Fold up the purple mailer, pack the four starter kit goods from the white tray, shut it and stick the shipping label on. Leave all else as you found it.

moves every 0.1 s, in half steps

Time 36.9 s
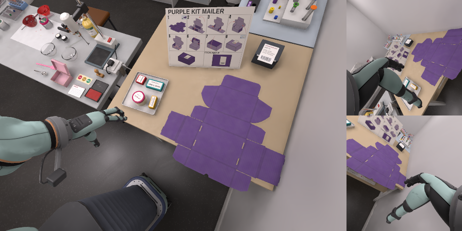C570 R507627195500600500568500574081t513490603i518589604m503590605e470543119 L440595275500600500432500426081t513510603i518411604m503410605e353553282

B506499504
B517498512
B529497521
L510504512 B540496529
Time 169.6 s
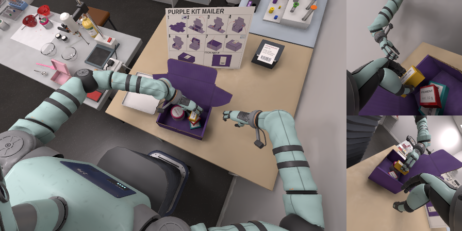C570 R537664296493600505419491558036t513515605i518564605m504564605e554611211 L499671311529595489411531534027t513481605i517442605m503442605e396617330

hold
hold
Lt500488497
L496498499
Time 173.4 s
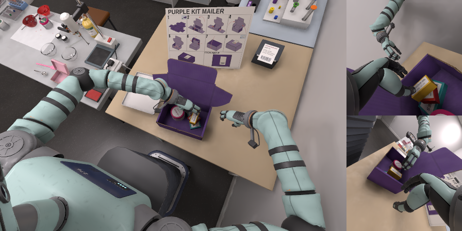C570 R532665297499600505422496562036t513515605i518564605m504564605e554609211 L494668313533594491412535532036t513485605i517436605m503437605e389614332

R411498506508528481500 L406414536500482480500
R414502505512530490500 L404420546494476479500
R420504502515532497500 L407426554484470477500
R425508499514538502500 L416432560472466477500
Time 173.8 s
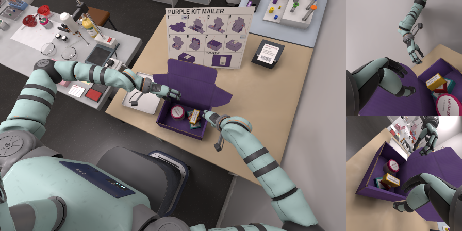C570 R514666298510599511438497578036t513515605i518564605m504564605e554609210 L474650324550587494415550514036t513485605i517436605m503437605e362606335

R431510498515544509500 L427436564460464476500e421434490
R440510493516546511500 L445442567447462478500e456402496
R449510489514550513500 L464448565438464483500
R455512488512550512500 L479456559434468484500
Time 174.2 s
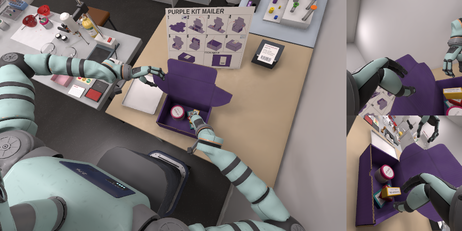C570 R500669297508598518470485594036t513515605i518564605m504564605e549625209 L462637338566572480426559469036t513485605i517436605m503437605e350591333

R460514487510550512500 L490464555433470486500
R462514483508548512500 L503472551433472488500
R467514482506546509500 L516478544437476489500
R471516481506544509500 L523484541441478489500
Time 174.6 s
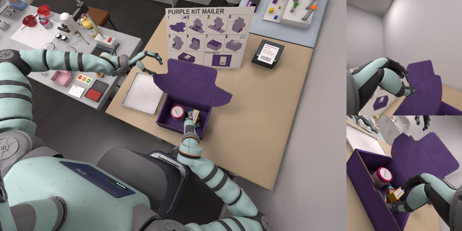C570 R492672294507597522507478597036t513515605i518564605m504564605e537646207 L463630349578550463442539429036t513485605i517436605m503437605e351589333

R473516479505544507500 L525486539441480491500
R479512482503534505500 L519486530454484494500
R490504490502516502500 L508492514480492496500
hold
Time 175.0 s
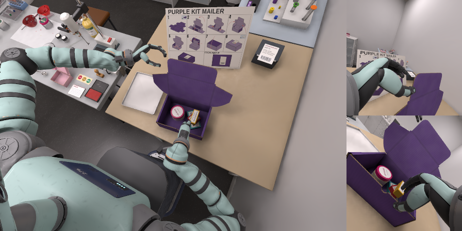C570 R488675291508597523531476592036t513515605i518564605m504564605e524658204 L467628356585533458452516414036t513485605i517436605m503437605e355589334

hold
L500496498500500500500
hold
hold
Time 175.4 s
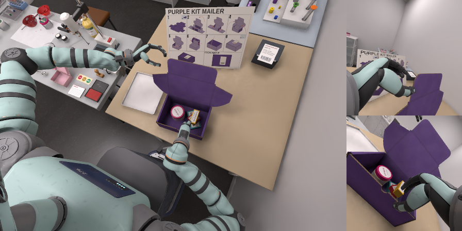C570 R488675291508597523531476592036t513515605i518564605m504564605e524658204 L467628356585533458452516414036t513485605i517436605m503437605e355589334

hold
hold
L501498496
R500498498 L501498494
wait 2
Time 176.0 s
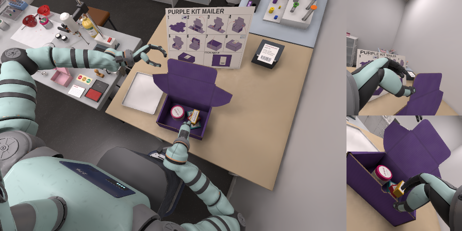C570 R488675291508597523531476592036t513515605i518564605m504564605e524658204 L468628356585533458452516414036t513485605i517436605m503437605e355590334

R499516496t500502500i500498500m499497500 L521506487502500498500e523508506
R499532496t500505500i500496500m499495500 L543514477507502497500e541514509
R498536498i500496500m500495500 L549516474511502496500
R500532498t500505500i500496500m500495500 L543514477516504493500
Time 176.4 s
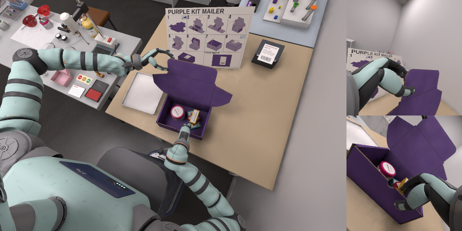C570 R487682291508597523531476592028t513519605i518560605m503559605e524657202 L476631351585533459451523416036t513485605i517436605m503437605e362592336

R498520498t500504500i500496500m500495500 L523506486540512483500
Rt500504500i500496500m500495500 L505498493562520471500e516540499
Rt500504500i500496500m500495500 L497496495571526466500e526532501
R498500498t500504500i500496500m500495500 L496496489575526467500
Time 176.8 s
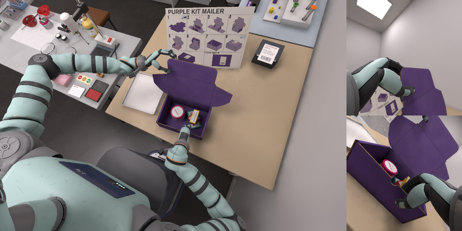C570 R487684291508597523531476592018t513523605i518555605m503553605e524657202 L478632350586534461449567446036t513485605i517436605m503437605e367600336

R500500498t500504500i500496500m500495500 L491500474577518469500
Rt500505500i500496500m500494500 L485496457578510472500
Rt500505500i500496500m500494500 L481496450580506472500
Rt500505500i500496500m500494500 L481500448581506470500t498500500e489522494
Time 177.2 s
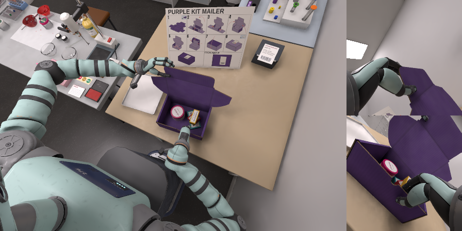C570 R487684290508597523531476592007t513529605i518551605m503546606e524657202 L475631342591534476465594500037t517485605i517434605m503437605e366608335

Rt499505500i500495500m500495500 L481506448581504470500t495500500i501502500e493520495
Rt499505500i500495500m500499499 L481512448583504470500i502504500
R500500500t500505500i500495500 L481520446583502470500t492501500
Rt500501500i500495500 L481526446581502470500t492501500i502505500
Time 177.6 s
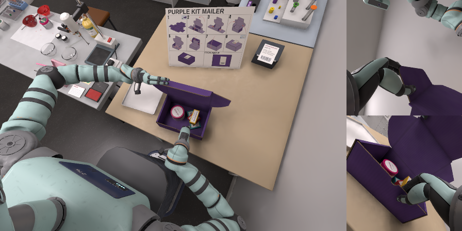C570 R487684291508597523531476592001t513532605i518546606m503546605e524657202 L471634331597522492487581557036t515484605i517434606m503437605e362613333

R500500498t501506498i500497499m500497499 L481530446581502470500t493501500i502506500
R500502498t502515494i499492496m501493497 L483532450583500470500t494501499
Rt503523489i499487493m501491496 L485536459583500470500i501505499e491512494
R500502498t503524488i499485492m501490495 L488540465583500470500
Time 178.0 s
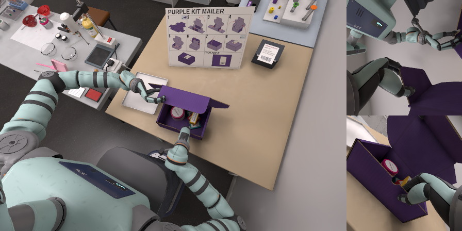C570 R487685290508597523531476592000t513535604i519545605m504545605e524657201 L467642321600500499501534594037t513486604i518437605m503437605e359618331

L489542470583500470500i501504499
R500502500t502522489 L489542472582500472500t495499500
L493540481580500472500
L496538491580500472500i501502500
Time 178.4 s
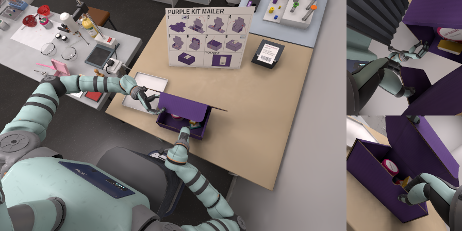C570 R487685291508597523531476592000t512535604i514545604m505545605e524657202 L465651316598479493501473596037t512487605i518438605m503437605e357622329

L499532496572500474500t495498500
L499526496559500478500t495497499e496504497
L499514496535498488500
Lt496497499i500501500
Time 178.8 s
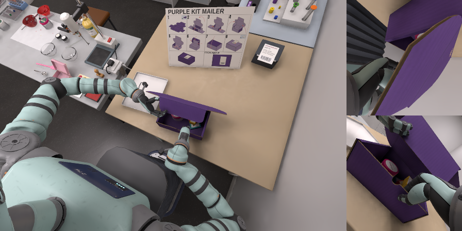C570 R487685291508597523531476592000t512535604i514545604m505545605e524657202 L465656315594471484495441581037t512486604i518437605m503437605e356624328

L500496498502500500500
hold
Lt496497500
hold
R500498498
L500498498t496496499
hold
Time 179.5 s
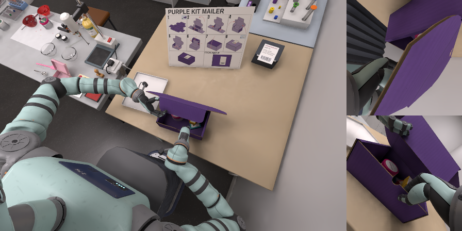C570 R487685291508597523531476592000t512535604i514545604m505545605e524657202 L465656315594471484496441581036t512486605i518437605m503437605e356624329

hold
R500498498
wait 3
Rt502521490i502485493 L500494498496500501500
Rt501510496i502492497m500495498 L500480500467500512500t497497500
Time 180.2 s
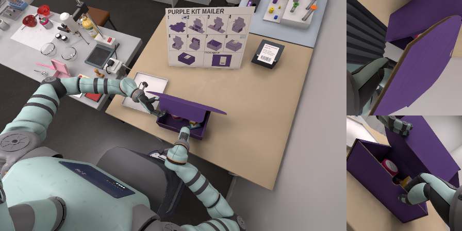C570 R487685291508597523531476592000t512535604i515545605m505545605e524657202 L465656315594471484496443582036t512485604i518437605m503437605e356624329

Rt500499500i499500500m499500500 L502466502437500523500
Ri497501500m500501500 L503460505424500527500
Rt500499500i498502500m500502500 L503458507420502528500
Rt500499500i499502500m501502500 L503456507420502526500t498497499e507488505
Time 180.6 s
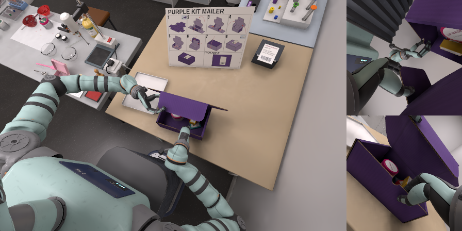C570 R487685291508597523531476592001t512533604i514547605m504546606e524657202 L466648317599486496503495600036t512485605i518437605m503437605e358622330

Rt500497500i499503500m501503500 L504458509420500526500
Rt500490500i500509500m500510500 L508458522420500526500i501501500
Rt501483499i500515500m499514499 L512460533420500524500i501501499
Rt501481500i502518500m499517500 L514462537420500524500
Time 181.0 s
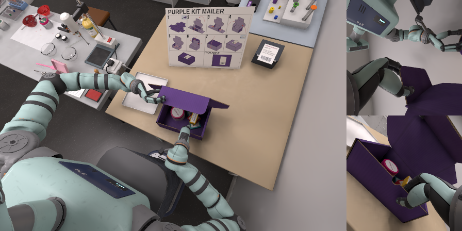C570 R487685291508597523531476592018t512524604i514554605m504555606e524657201 L468640323600505499498555583035t511484604i519437605m503437605e359620331

Rt500481500i501519500m499517500 L514464535420498524500t500498500e507488507
Rt500484500i502518500 L508474522420494518500t500499500e496500499
R500494498i502511500m500511500 L499486508421490512500i499499501e484520489
R500480498i502505500 L481488503440490507500t501500500
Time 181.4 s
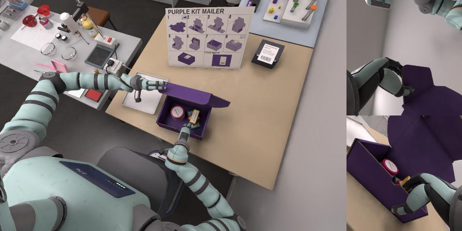C570 R487684291508597523531476592057t513504604i516576605m504572606e524657201 L470635328598518494485592535034t511483604i519437605m503437605e358620330

R498466498 L463490501463494503500t501501500
R498452498 L451486501480496500500t501502500
R498448500 L447488503490498500500t501502500
R498466500 L465492500
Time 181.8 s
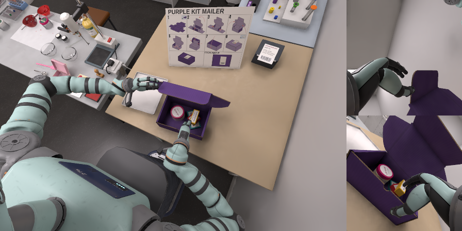C570 R487677290508597523531476592062t513502604i517577605m504576606e523658203 L461634329598519494482597516035t512484604i518437605m503437605e348618328

hold
hold
R502498498
hold
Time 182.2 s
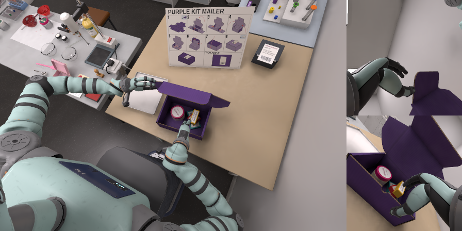C570 R487674291508597523531476592062t513502604i517577605m504577606e523658204 L459633329598519494482597515036t512485604i518437605m503437605e347618328

hold
R538482513482476487500e559454535 L494494511510510512500t500505500i500494500m500494500
R580468529462450475500 L489492525519518528500t500511500i500489500m500489500
R601458528458440474500 L492494531524520535500t500512500i500488500m500488500
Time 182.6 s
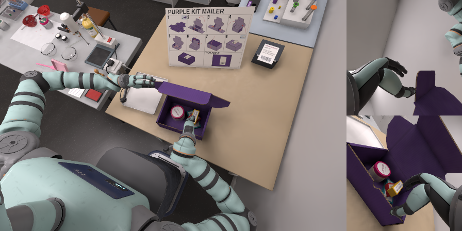C570 R496671293515598511511487599062t513502604i518577605m504577606e535648210 L457633331595529489474594524045t512489604i518431606m503431605e347610330

R603452517462438477500 L493494527526522537500
R596446507467434482500 L492494521525522539500
R589442504472432489500e545400500 L491494519525520539500
R578440508478430496500e528426505 L491494517523518539500
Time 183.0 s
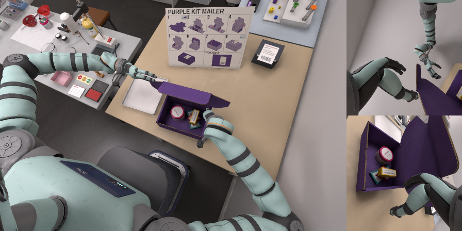C570 R519660296528596496462515591062t513502604i518577605m504577606e551622213 L455633337580558483455576546061t512497604i518424606m503424605e351593333

R565438514484426501500e515448519 L493498515523518541500
R549440519486424508500 L498502512523518541500
R537444523490424512500 L500502510521518540500
R524452527495426515500 L501504508520516538500
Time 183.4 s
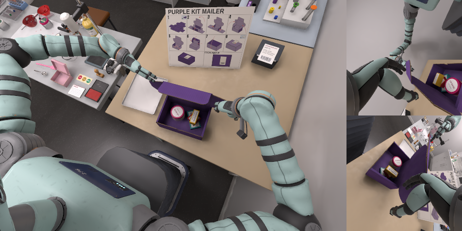C570 R531647301524597501418519554062t513502604i518577605m504577606e553612219 L454635340556582485443551565061t512498604i518424606m503424605e360578334

R513456531498426520500 L501504504520514536500e562446497
R500464535500428522500 L502508502520514536500
R493474537502432523500 L502510500520514536500
R489488537504436525500 L502510498520514534500
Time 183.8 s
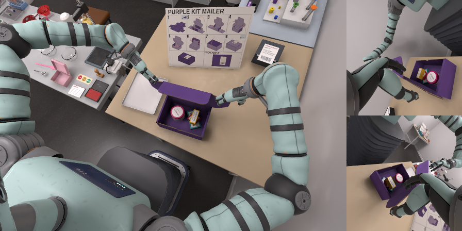C570 R532641308506599509401505509062t513502604i518577605m504577606e549609237 L454638342533594493440527575061t512498604i518424606m503424605e373567333

R488496532504444523500 L505510497517512531500
R491498519504468513500 L502506498511506518500
R495498505501490504500
R496496497
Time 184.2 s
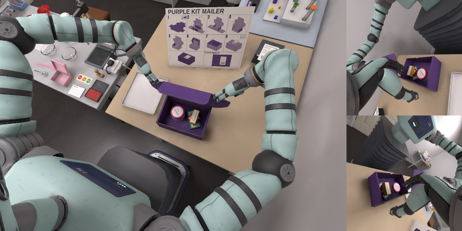C570 R530640314488599511404491475062t513502604i518577605m504577606e543607248 L454640343515599501442508581061t512498604i518424606m503424605e381563331

L497496495500500500500
hold
hold
hold
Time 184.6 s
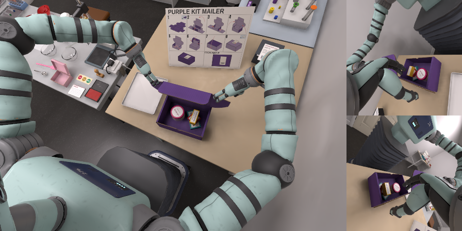C570 R530640314489599511403491475062t513502604i518577605m504577606e543607248 L454640342515599501442508581061t512498604i518424606m503424605e381563331

L498498500
L498498498
L498498498
hold
hold
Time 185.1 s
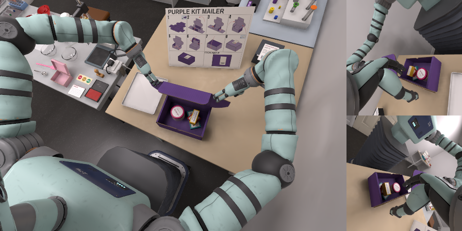C570 R530640314489599511403492475062t513502604i518577605m504577606e543607248 L454640342515599501442508581061t512498604i518424606m503424605e381563331

R496518499t500507500i500494500m500495499 L500518498500502500500t500493500i500504500m500505500
R492540499500502498500 L502538500500504500500
R492548501t500507500m500495500 L504546501i500504500m500505500
R493544503t500506500i500495500m500495500 L504544499t500495500i500504500m500505500
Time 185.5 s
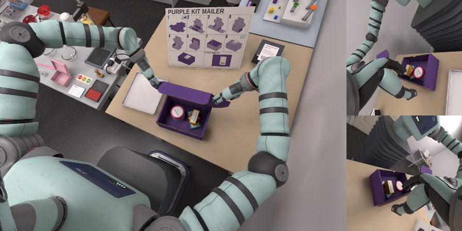C570 R529649315489599511403492476050t513509604i517571605m504571605e542612248 L455649343515599500444508582051t513491604i518428606m503429605e383568333

R494536501t500505500i500495500m500495500 L505536497t500495500i500504500m500505500
R494524499500502500500t500504500i500495500m500495500 L503526496500498498500t500495500i500504500m500505500
R493510495500516500500t500504500i500495500m500495500 L497512493500484498500t500496500i500505500m500505500
R492500490500530502500t500504500i500495500m500495500 L496500489498470498500t500496500i500505500m500505500
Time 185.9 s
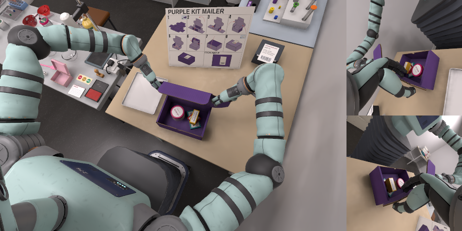C570 R528654315490599511402492485038t513514604i517565605m504565605e542616246 L456654342516599501437509577040t513486604i518433606m503435605e384572334

R492498486502534502500i500495500m500495500 L494496487498466498500i500505500m500505500
R492498486502536502500t500504500i500495500m500496500 L494496487498464498500t500496500i500506500m500505500
R491498484505540505500i500495500m500496500 L497498481499460494500i500506500m500506500
R485498481508542510500t501504500i500495500m500495500 L496498477502458488500t501496500i500506500m500506499
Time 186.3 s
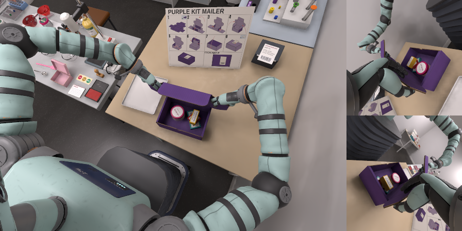C570 R526654312491598517402489514032t511515604i517559605m504562605e546621235 L456654339519598506418512556033t511485604i518440606m503438606e376569333

R482498478512542510500t501505500i500495500e505542430 L497496473503458482500t501495500i500506500m500507499
R479498480518540511500i500495500m499495500 L499498471506460479500i500506500m500507499
R477498482523538510500i500495500m499494499 L501498472510462477500t502494500i500506500m500507499
R477498482527534509500t502506500i500495500m499494499 L503498472514464478500t502494500i500506500m500507499
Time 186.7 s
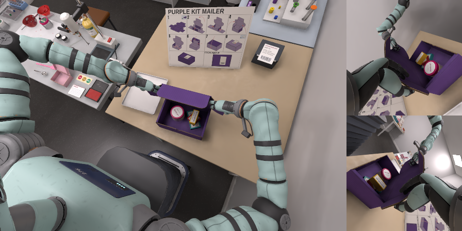C570 R522654308491594533411478540027t511516605i517553605m503558606e546630218 L456654333530594518407524530026t510484605i518447606m503444606e365573334

R475498483530530503500i500495500m500493499 L505498472520470479500t502494500i500506500m500506500
R472500485531526497500t502506500i500495500m500494499 L509498473526474480500t502493500i500506500m500506500
R472500487533518488500t502502500i500495500m500499500 L511498475533480486500t502498500i500507500m500501500
R471500491530512479500i500495500 L514500476538486495500i500507500m500499499
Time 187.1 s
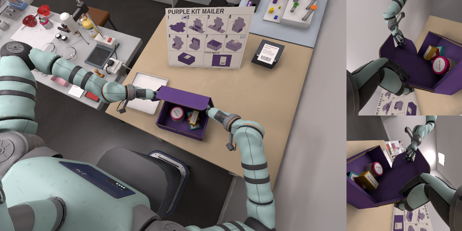C570 R517654306504583555417472548019t511518605i517547606m503553605e541640203 L458654328535583543406529519018t511482605i518454606m504448606e361584335

R470498495522506469500i500494500m500502500 L516500477539494507500t502492498i500504498m500503498
R470500497515500462500t501508499i500497499m500498499 L518500479539500519500t502481495i499508495m500507497
R474502499505498460500t502518496i500493496m500494498 L521498484532502526500t503473492i499511493m500510497
R477500502496500465500t503526492i499488493m500491497 L521498486521500528500t503475491i499509494
